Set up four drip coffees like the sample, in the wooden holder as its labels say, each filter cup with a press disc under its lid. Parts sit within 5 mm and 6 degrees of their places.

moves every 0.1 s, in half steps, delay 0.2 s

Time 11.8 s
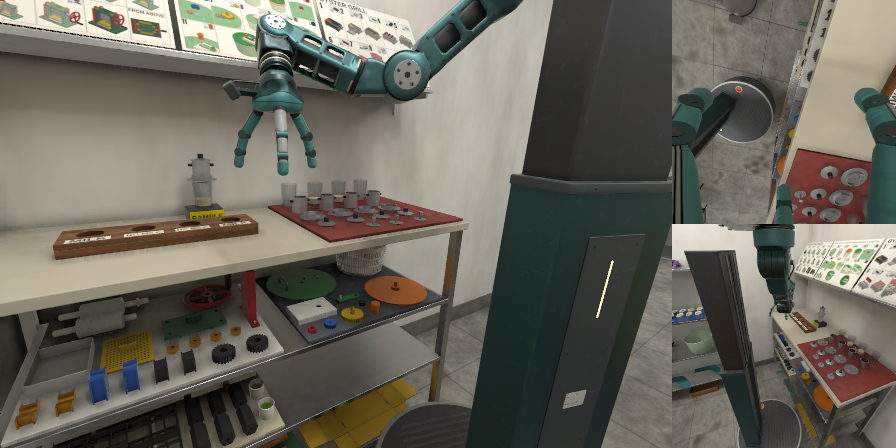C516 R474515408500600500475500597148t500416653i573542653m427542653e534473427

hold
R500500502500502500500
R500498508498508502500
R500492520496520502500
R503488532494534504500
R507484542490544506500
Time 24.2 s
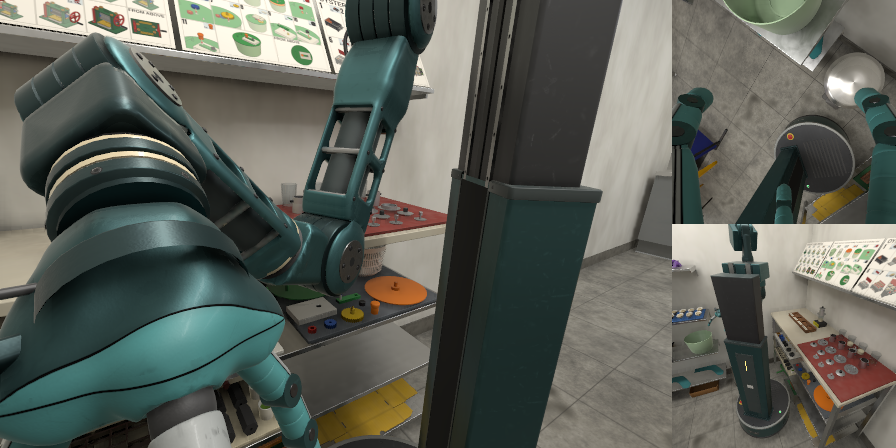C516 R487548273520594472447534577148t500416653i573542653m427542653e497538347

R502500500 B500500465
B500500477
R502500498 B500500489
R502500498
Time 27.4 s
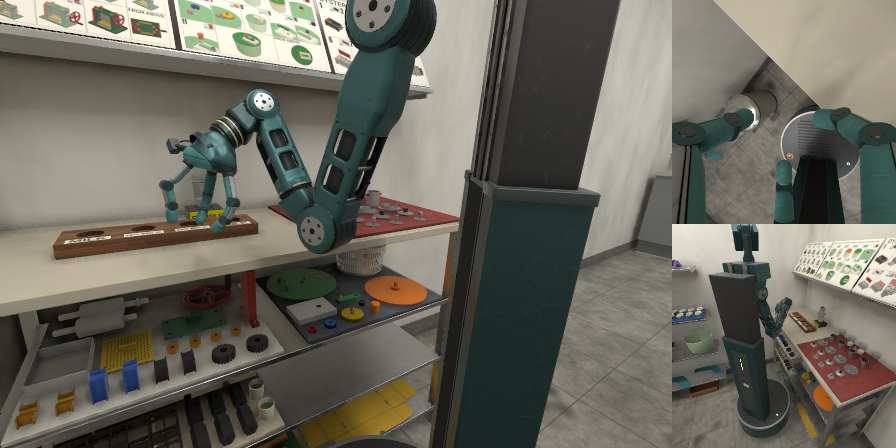C516 R439541398477595479571531563068t500457653i537521653m464521653e498542397

R508492610502536498500
R514492610502536498500
R516494610502536498500
R520494608502536498500
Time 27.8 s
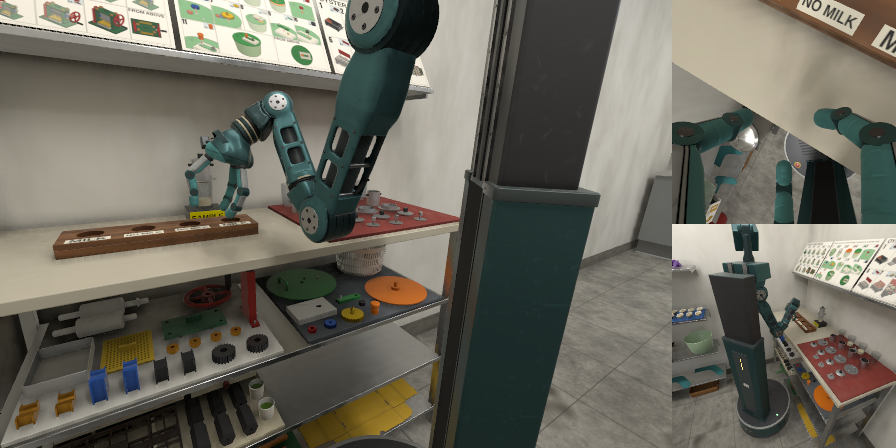C516 R440539423473595486586531541069t500457653i537521653m463521653e498540406

R524492606504536500500
R528492606502536500500
R532492605502536498500
R536494603502536498500
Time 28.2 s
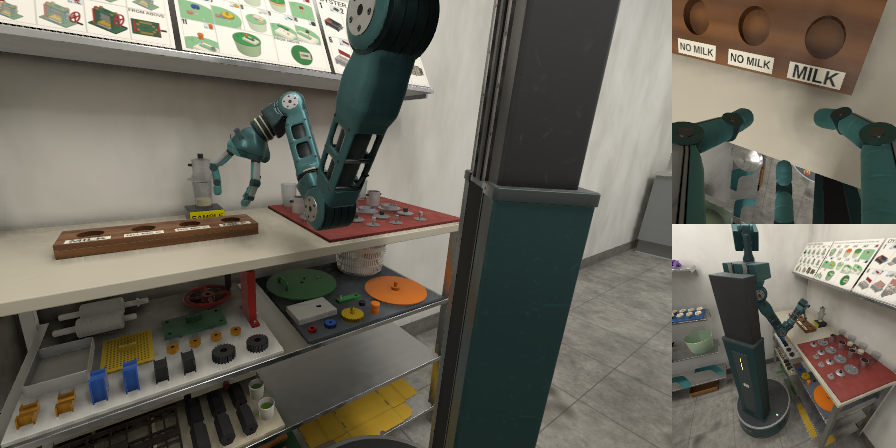C516 R444538446471596494594530517069t500457653i537521653m463521653e500537415

R538494603502534498500
R538494601502534498500
R538492601502534500500
R540492601502534500500
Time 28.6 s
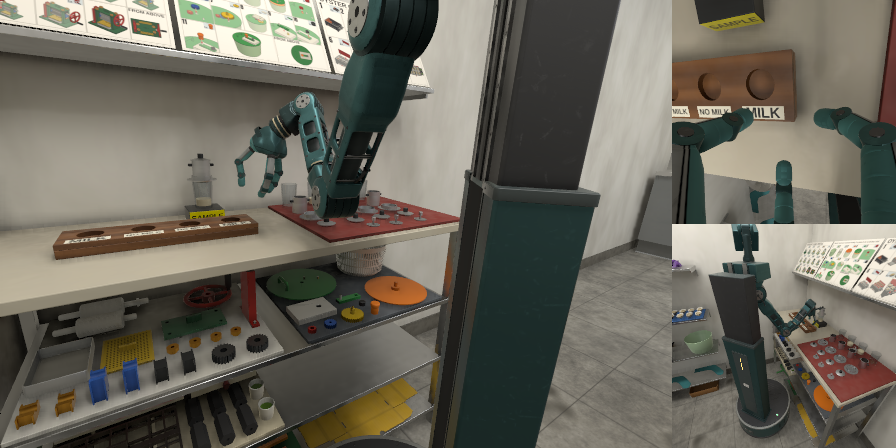C516 R452536469472596501595528491069t500457653i537521653m463521653e502533424

R542492601502534498500
R540494601502536498500
R540494601500536498500
R540494601500534498500
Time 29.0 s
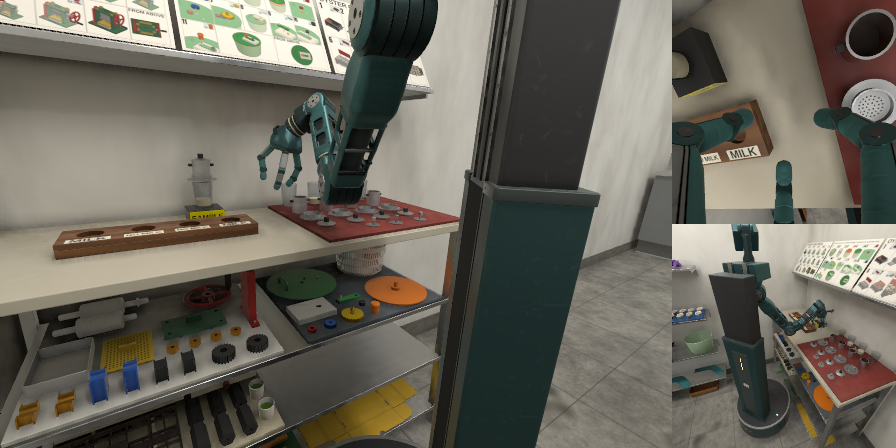C516 R460535492474596509590528467069t500457653i537521653m463521653e505527433

R538492603502534500500
R538492603502534500500
R540492601502534498500
R540494601502534498500
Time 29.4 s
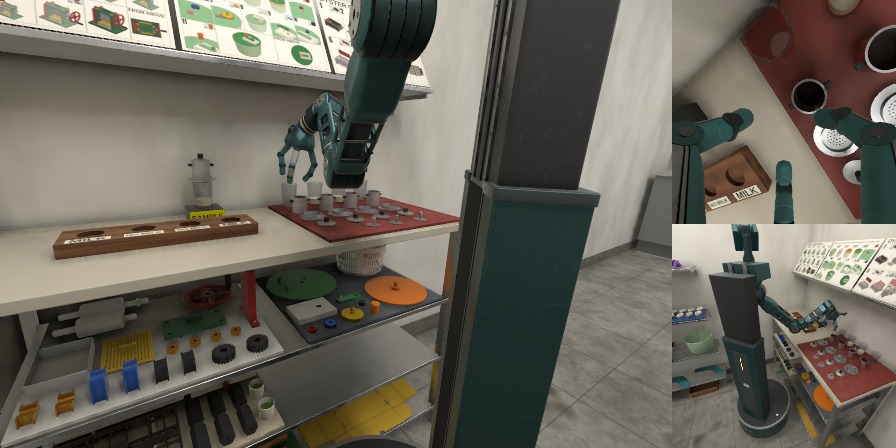C516 R469534514478596514579527445069t500457653i537521653m463521653e507519443

R538494601502534498500
R536498595502532500500
R532504585502530500500
R519512558502520500500
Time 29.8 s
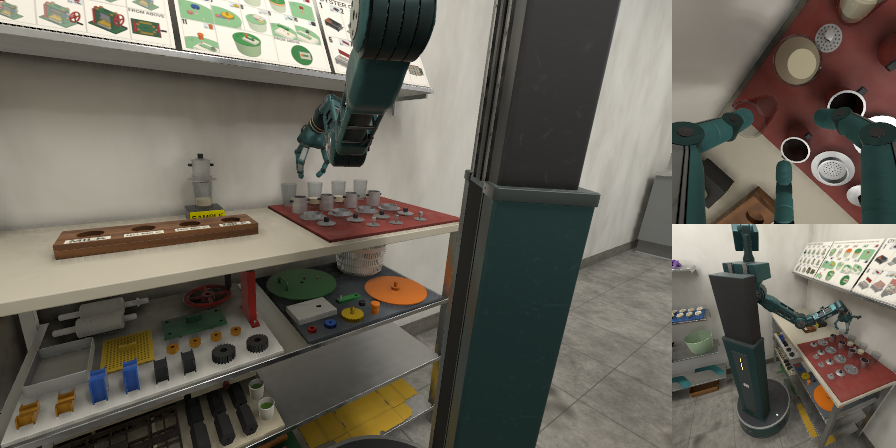C516 R480532539484597519561525425069t500457653i537521653m463521653e509503455

R509516530502510498500
R502512512
R498502504502502500500
hold
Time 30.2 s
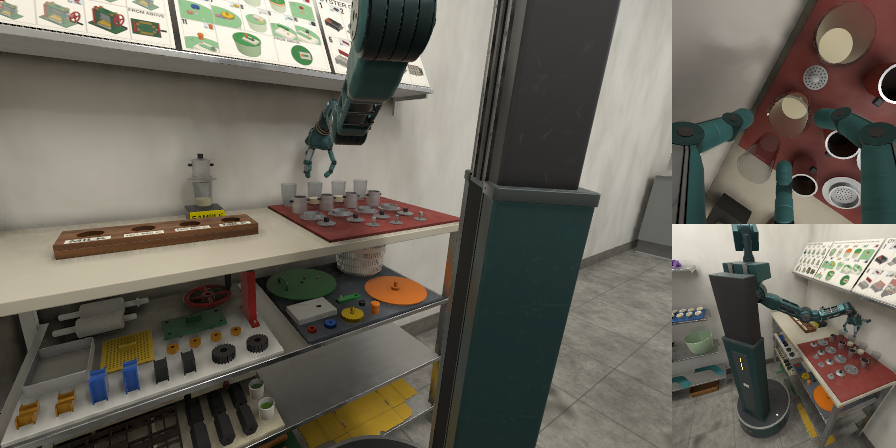C516 R484535550486597521551525418069t500457653i537521653m463521653e509495459

hold
R498524504
R498546508
R498554506
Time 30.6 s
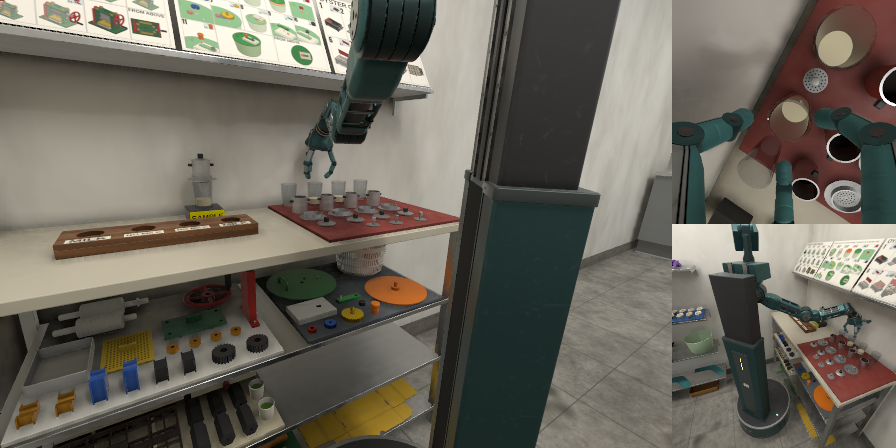C516 R484535551486597522550525417069t500457653i537521653m463521653e509495459

R500548502502500500500t500503500i497498500m503498500
R500534498t500505500i495497500m505497500
R500520498t500505500
R500510500t500505500i495497500m505497500
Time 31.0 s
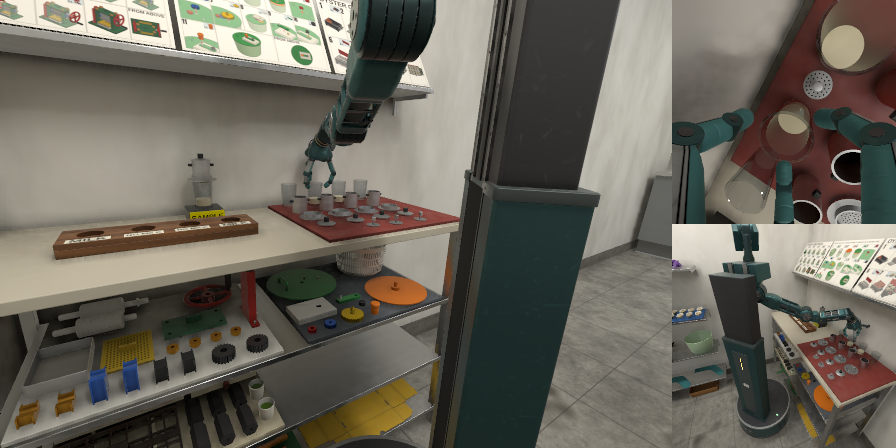C516 R484545552487597522550526417068t500457653i537521653m463521653e509495459

Rt500505500i495497500m505497500
Rt500505500i495497500m505497500
R500500500t500501500i499500500m505497500
Rt500503499i496498499m503498499
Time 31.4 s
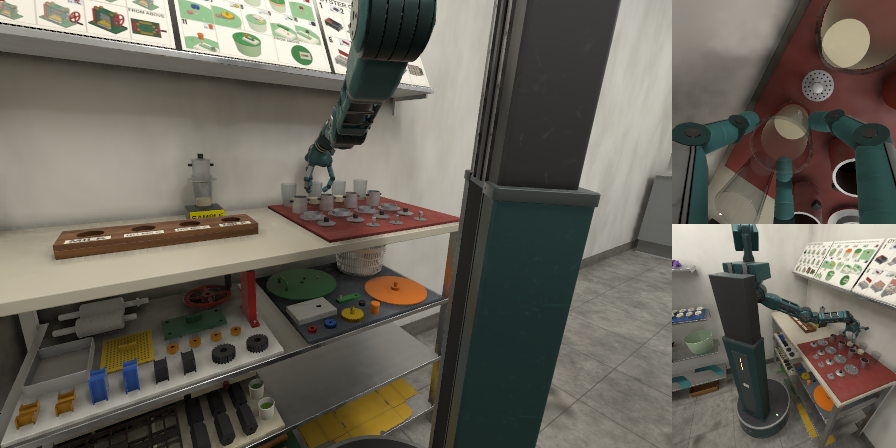C516 R484548552487597522550526418055t500463653i531518653m469518653e509495459

Rt500507498i490494497m508495497
R500498500t500512496i485491494m513492494
R500484500t500512496i484491494m514492494
R500466496
R498442482500496500500t500511497
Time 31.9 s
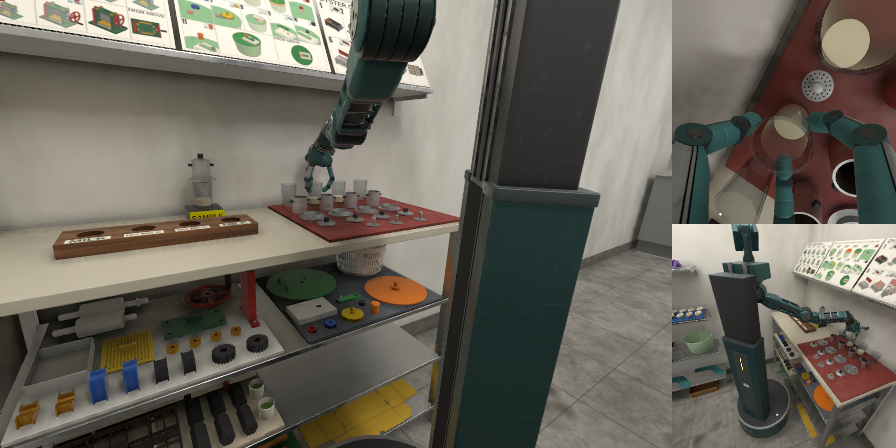C516 R484548552487597522550526417051t500465652i530517653m472516652e509496459

R493426460500490500500
R487426434500486500500
R480440414498480500500
R470456403498476500500
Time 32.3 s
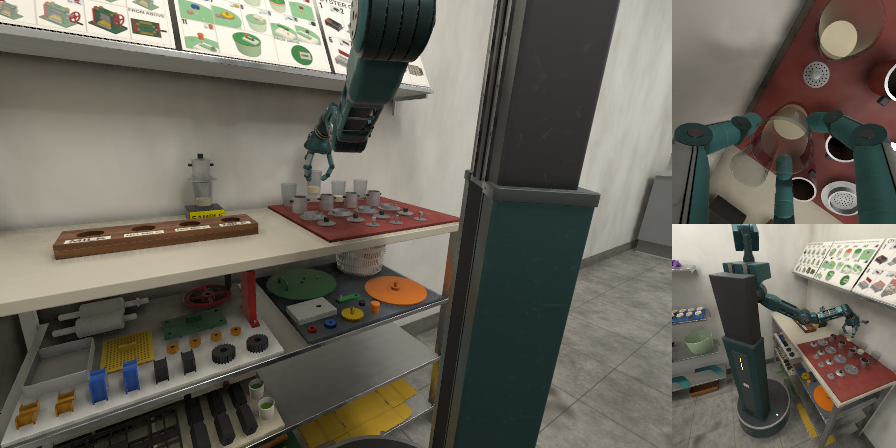C516 R483535546485596522554526420051t500466652i530517653m472516652e509500457

R460468399498474500500
R448480401498474500500
R438488405498474500500
R428494411498472500500
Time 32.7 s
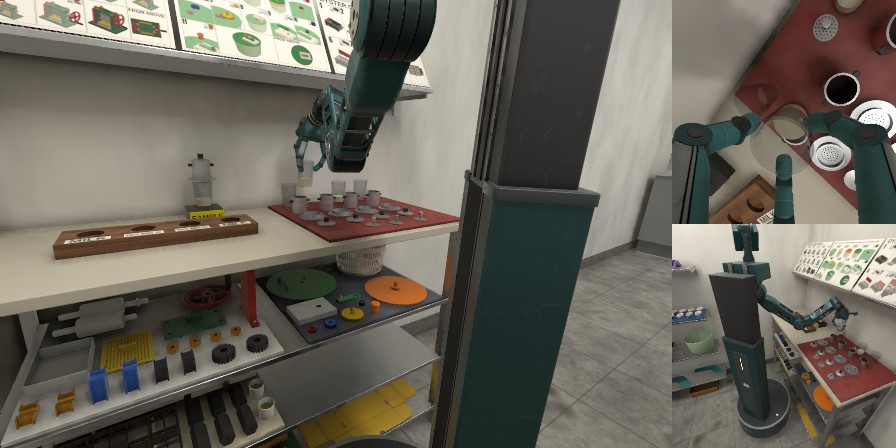C516 R476526525482596520567527430051t500466652i530517653m472516652e508512449

R423500417498472500500
R417504421498474500500
R413506426498476500500
R413508430498476500500
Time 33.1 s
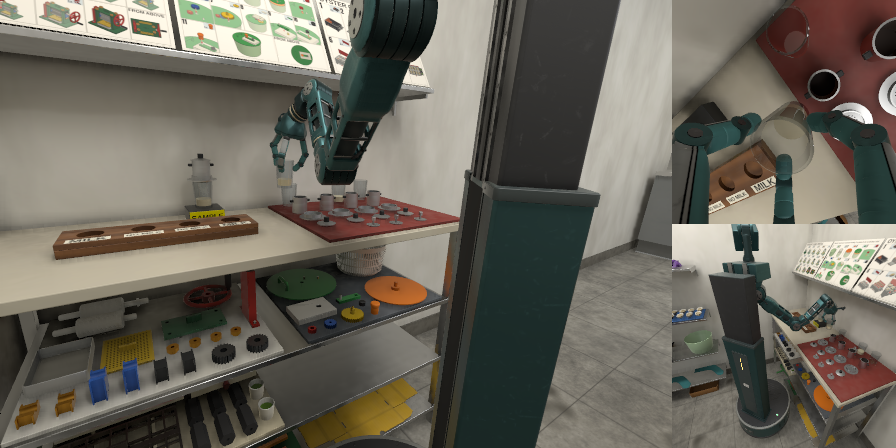C516 R460526507479596516579526445051t500466652i530517653m472516652e502519442

R413508432498476500500
R411510432500476500500
R413510432500478500500
R413510430500480500500
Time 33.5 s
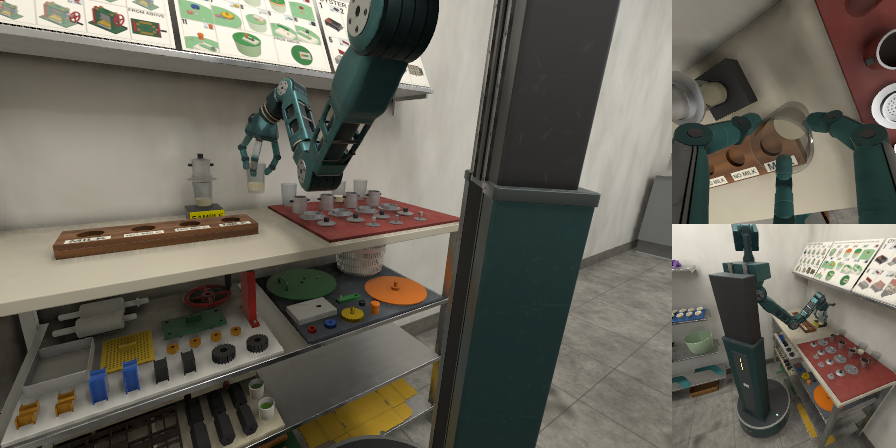C516 R441528491477597511588526460051t500466652i530517653m472516652e493521436

R415510430500480502500
R415510428500480502500
R415510428498480502500
R417510427498480500500
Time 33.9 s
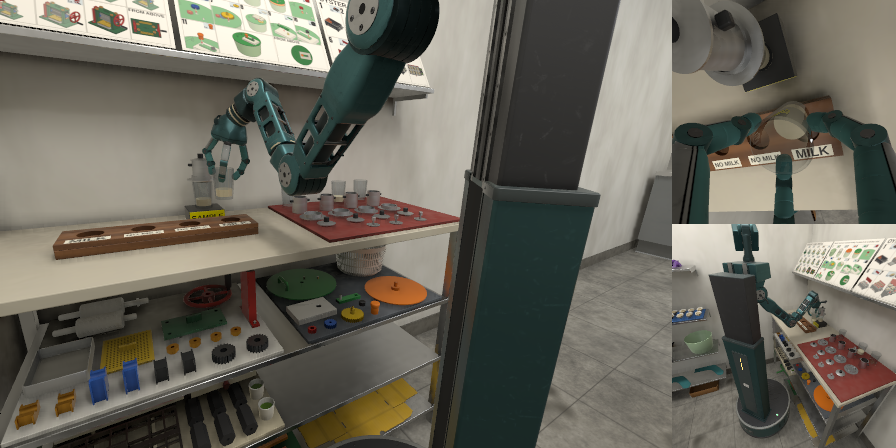C516 R422530476475597507593526474051t500466652i530517653m472516652e484523429

R415508428500482500500
R415508430500482502500
R415508430500482502500
R415508430500484500500
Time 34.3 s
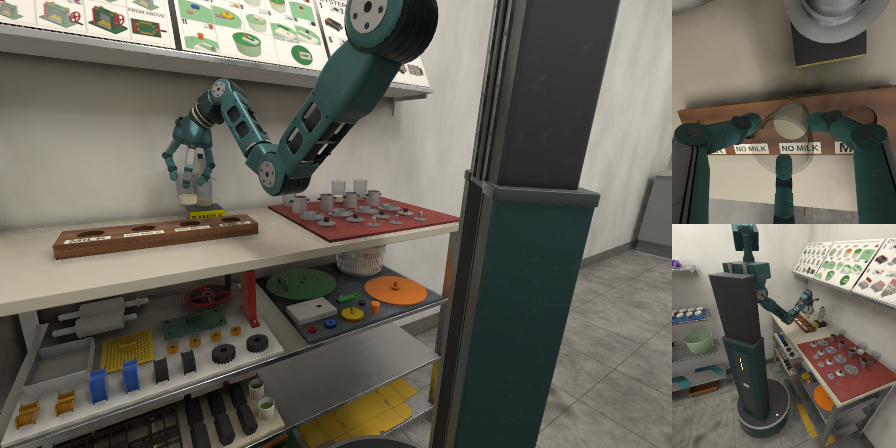C516 R403533460475597503596525487051t500466652i530517653m472516652e475522422

R413508430500486500500
R413508432500488502500
R413508434500490502500
R415508438
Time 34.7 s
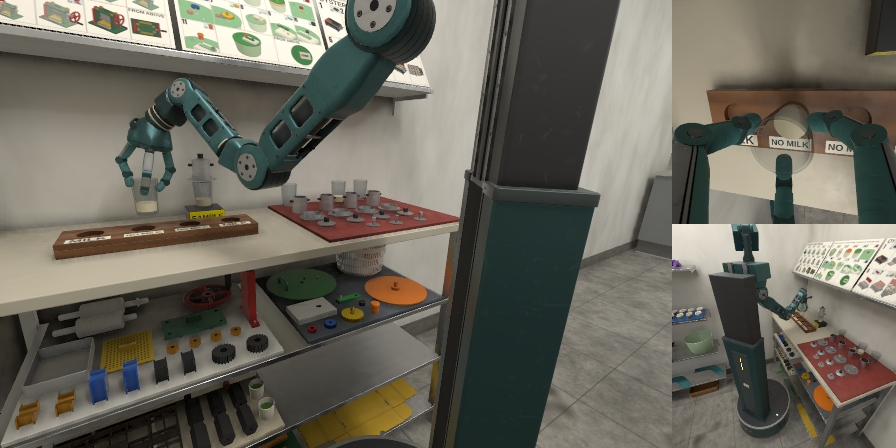C516 R384535445475597500597525499051t500466652i530517653m472516652e466518416

R421506441
R441504455500500502500
R464502473
R486500488i485490494m513493495
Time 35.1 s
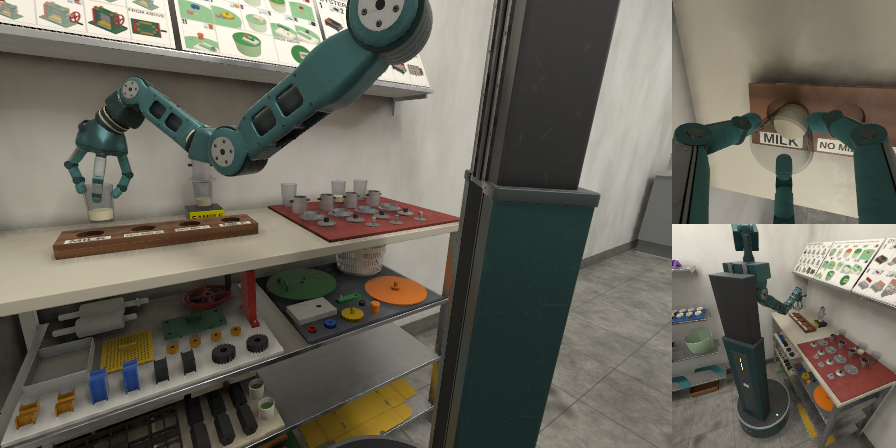C516 R366537431475597499597525502051t500466652i530517653m472516652e456510409

hold
hold
Ri485490494m514494495
Ri485490494m514494495
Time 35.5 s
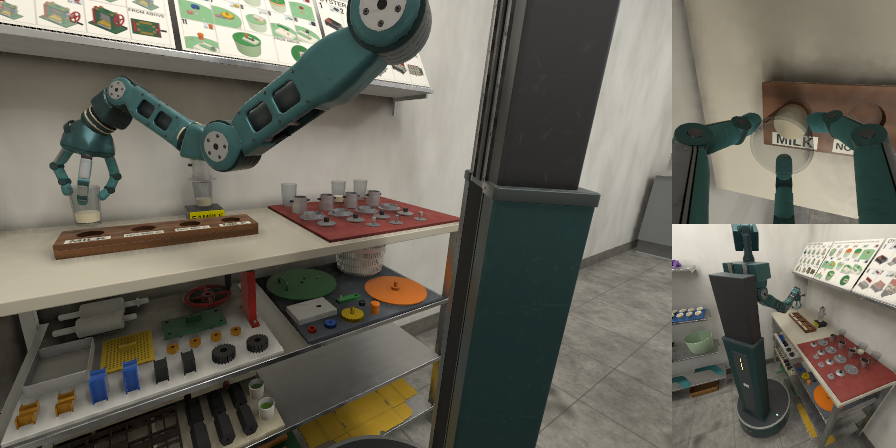C516 R363537429474597499597526502051t500466652i530517652m472516652e453508407

R500498502i485490494m514494495
Ri485490494m514494495
Ri485490494m514494495
Ri485490494m514494495
Ri485490494m514494495
R500502500i485490494m514494495
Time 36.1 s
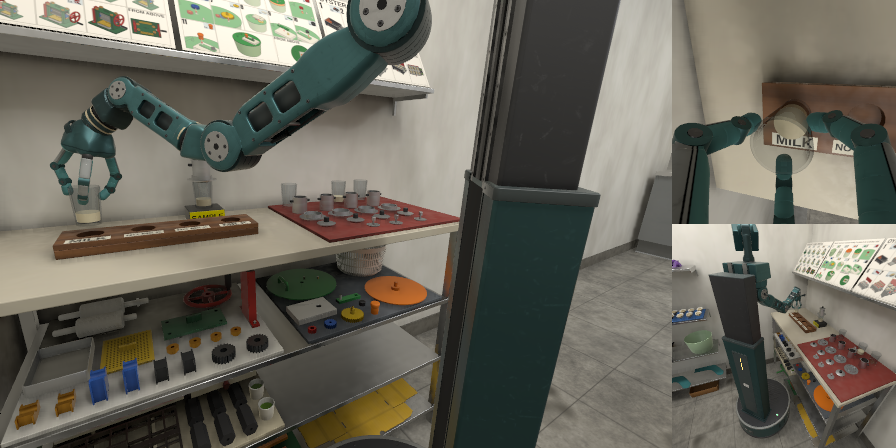C516 R363537429474597499597526502051t500466652i530517652m472516652e453508407

R502514496i485490494m514494495
R502526492502500498500i485490494m514494495
R502528494i485490494m514494495
R500524498i485490494m514494495
R500518500i485490494m514494495
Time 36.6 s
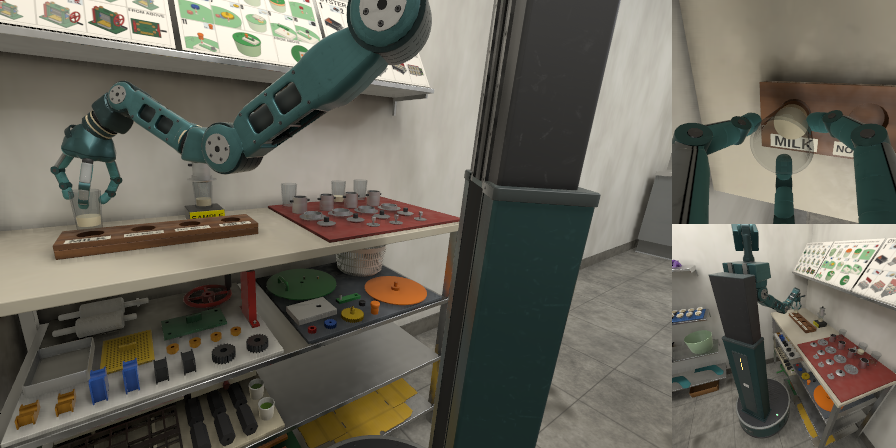C516 R363541428475597500597525502051t500466652i530517652m472516652e454509406

R500514500t500508498i489492496m510495497
R500512500t500503499i496497499m504498499
R500508500t500499500i501500500m499500500
Rt500499500i501501500
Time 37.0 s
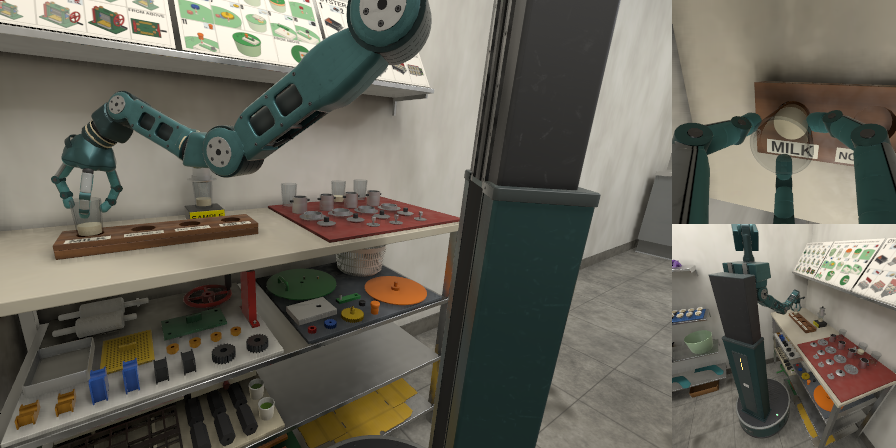C516 R363545428475597500597525502051t500465652i530517652m472516652e454511406

Rt500498500i501501500m499501500
Rt500498500i502501500m498501500
Rt500495500i505503500m493504500
Rt500492500i507504500m491505500
Rt500494500m493504500
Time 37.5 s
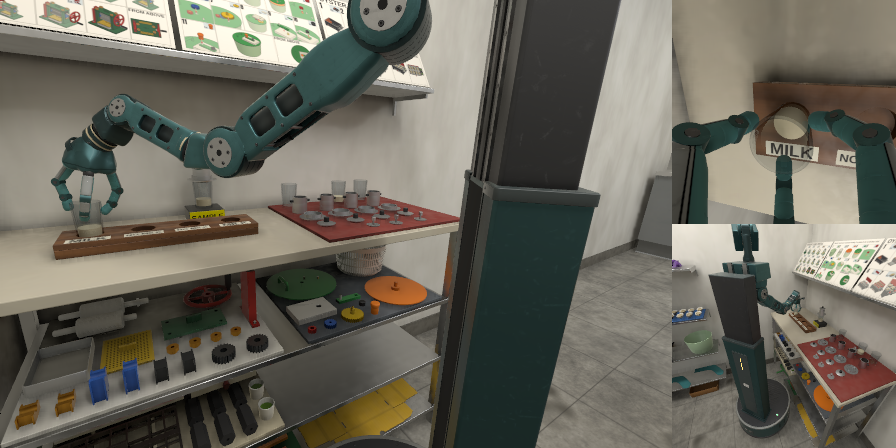C516 R363546428475597500597525502056t500462652i532518653m470517652e455511406

hold
R500496498
R500482500
R500466500
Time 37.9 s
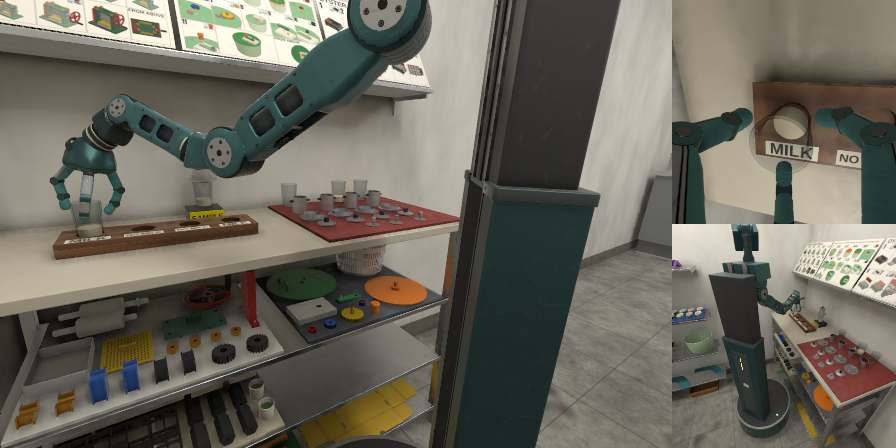C516 R363546428475597500597525502071t500456652i538522653m462522652e455511406

R502450500
R506446504t500504500i496498500m503498500
R522460514500500498500t500502500
R540480523500502496500t500501500i499500500m501500500
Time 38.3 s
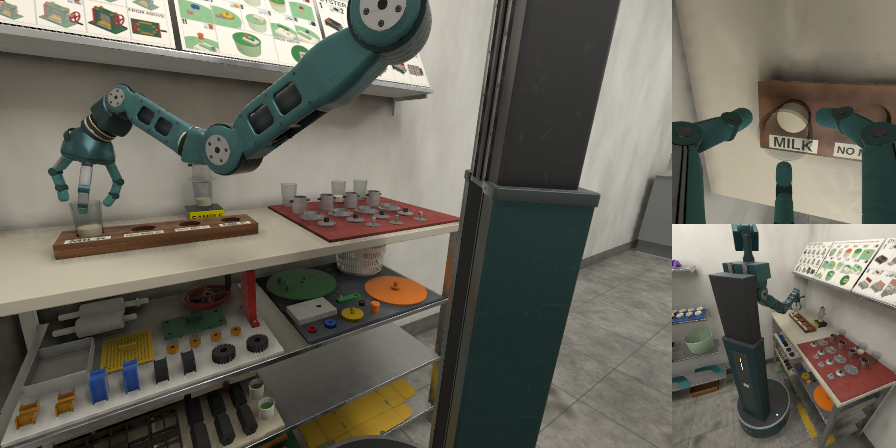C516 R363538428475597500597525502072t500456652i539522653m462522652e453508407

R551494529498502496500t500501500i499499500m501499500
R557502535498502496500t500506499i493496498m506496498
R561508537500502496500t500503500i498499500m502499500
R567512539500502494500t500504499i494497499m505497499
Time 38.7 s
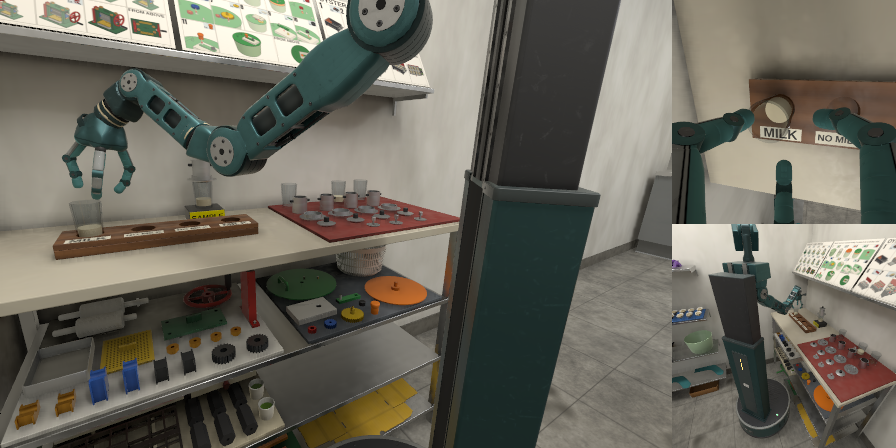C516 R371534432476597500597524501067t500458652i536521653m464521652e456511409

R579514545500504494500t500499501i502501501m498501501
R587514552500504494500
R591514554500504494500
R593516554500504494500
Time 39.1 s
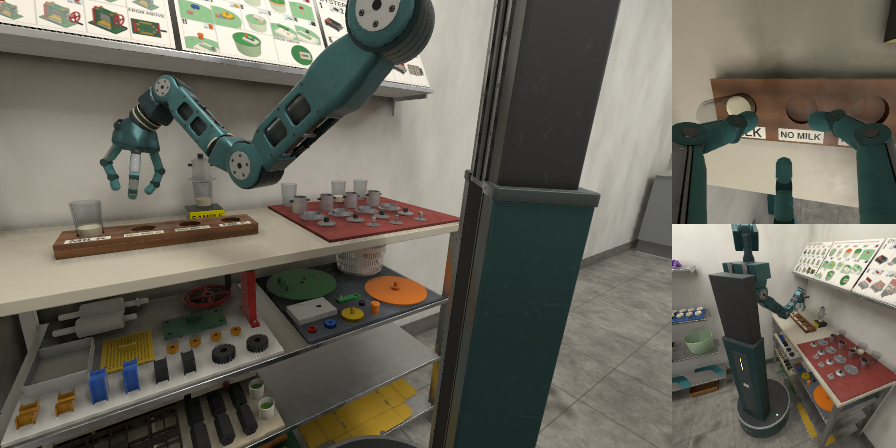C516 R386536441479598501598521499058t500462652i531518652m468519652e464518413

R593516554500504492500
R593514554498504492500
R593514554498504492500
R593516556500504494500
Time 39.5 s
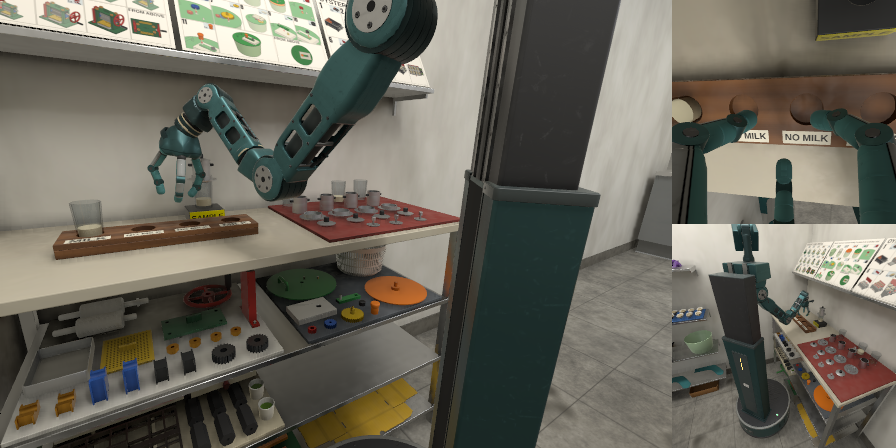C516 R406539453483599501599517496062t500460653i534519653m466520652e475524418

R591516554500504494500
R593516554500504492500
R593514554500504492500
R593514554
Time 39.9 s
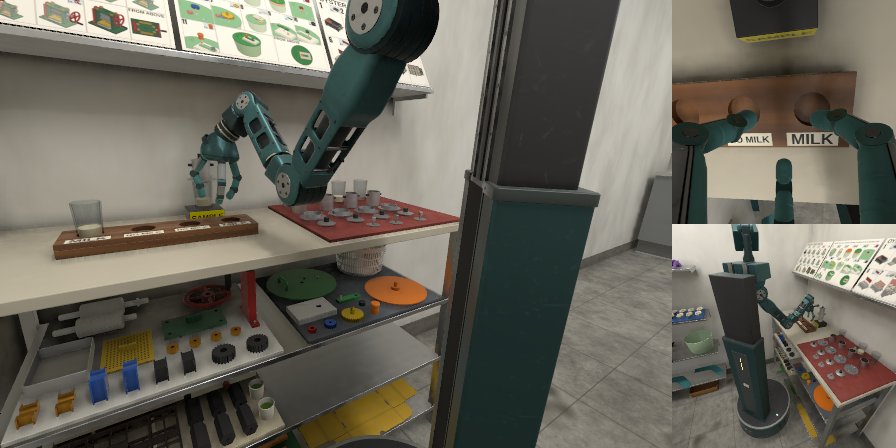C516 R426543465487599501599513493062t500460653i534520653m466520652e485527423

R593516554498504494500
R593516554498504492500
R591514554500504494500
R591514554500504494500
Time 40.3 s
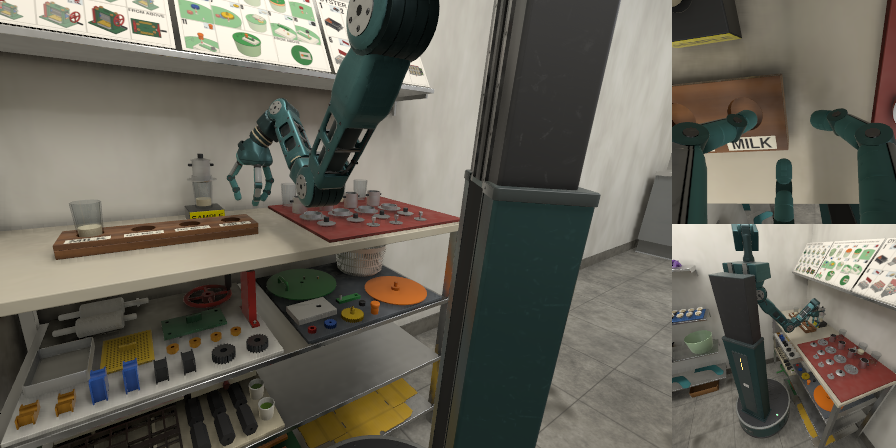C516 R449546478492600500599508490062t500460653i534520653m466520652e497528429

R593516554500504494500
R591514554500504494500
R587512552500504494500
R577512545500502494500
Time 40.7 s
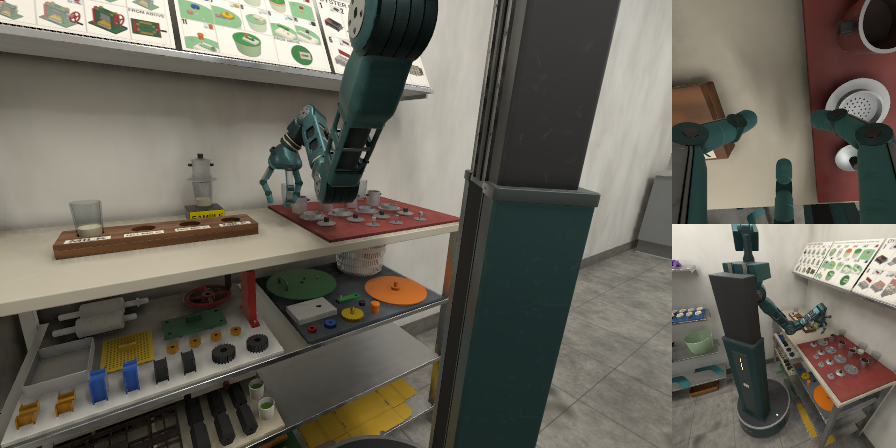C516 R467549489496600500599504488062t500460653i534520653m466520652e504527433

R557510531500502496500
R532504519
R514502510
hold
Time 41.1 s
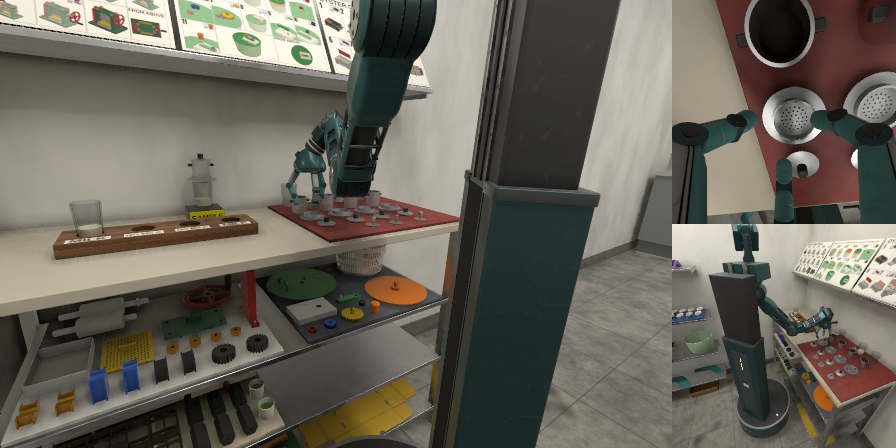C516 R484552498499600500599501486062t500460653i534520653m466520652e511525438

R498500500500500498500
hold
hold
hold
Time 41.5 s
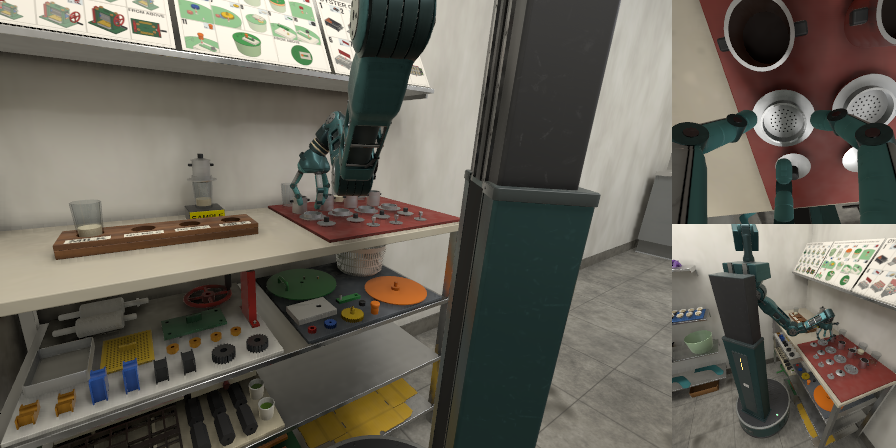C516 R485552500500600500599500485062t500460653i534520653m466520652e512524439

hold
R500500498
hold
R500500498
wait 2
R500514498
R500526498
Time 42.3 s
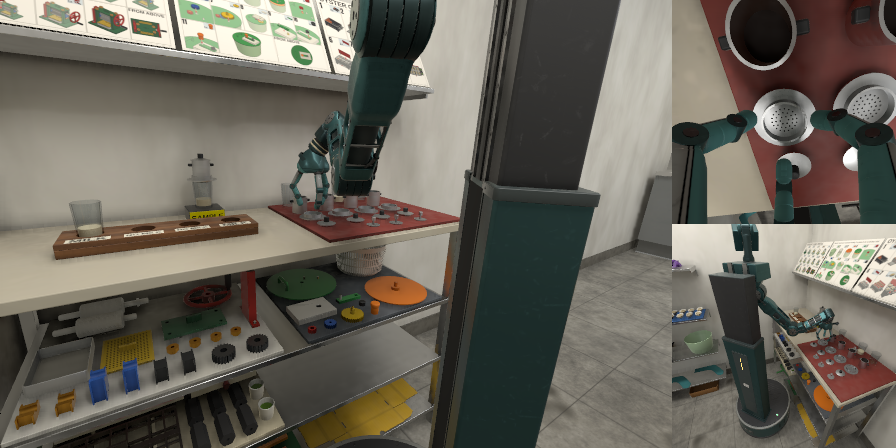C516 R485552499500600500599500485062t500460653i534520653m466520652e511524438

R500532498
R500530498t500504500i497498500m502499500
R500520500t500506500i495497500m504498500
R500510500t500506500
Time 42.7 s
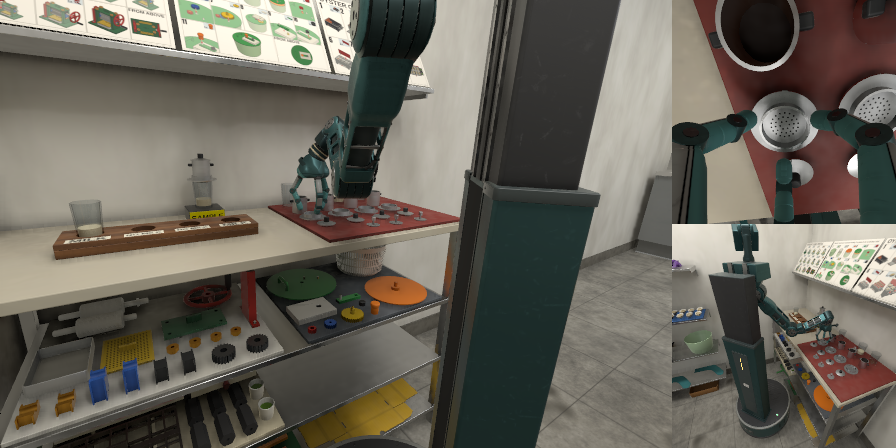C516 R485557499500600499599500485062t500460653i534520653m466520652e512526437

R500506500t500506500i495497500m504498500
Rt500503499i497498499m502499499
R502504498t500507498i491495497m508496498
Rt500511496i486492495m513493496
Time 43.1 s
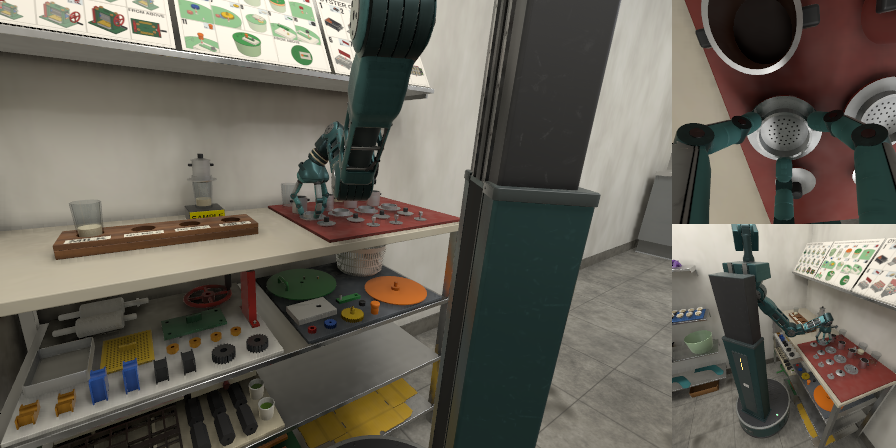C516 R485560499500600500599500485055t500465653i531518653m468518653e512526436

Rt500512496i485491494m514492495
Rt500512496
R502502500
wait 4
R500488500
R494474496
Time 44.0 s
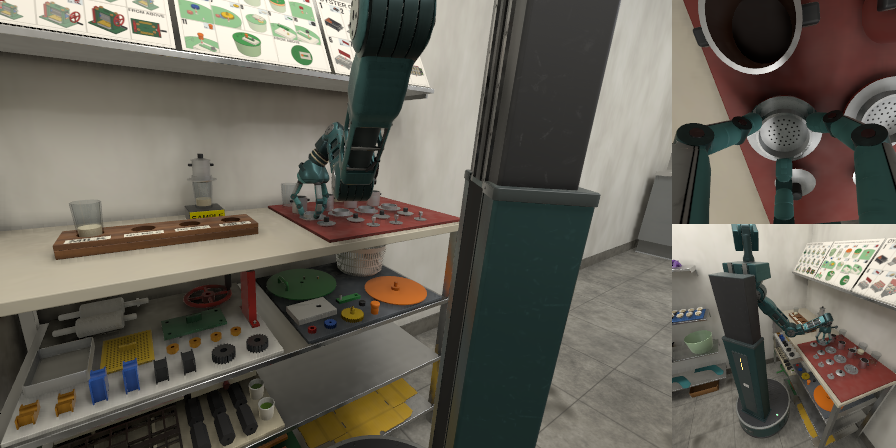C516 R485560499500600500599500485052t500466652i530517652m470517652e512527436

R474462486
R456458475500498500500
R449464471
R451474471500498500500
